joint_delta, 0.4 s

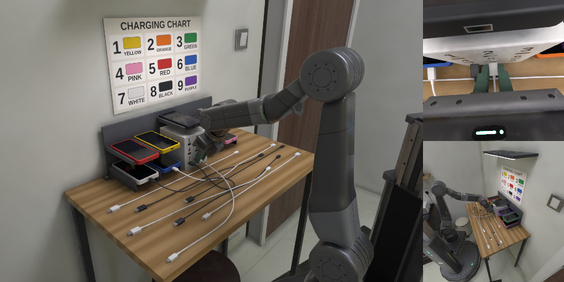R joints 61 20 91 -1 38 1, 258 -497 889, 24 -44 -86, -88 -47 0, 15. Torso joints 258. Camera 550 414 1384, -31 -86 -41, -94 34 2

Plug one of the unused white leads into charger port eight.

R500499499499507500515
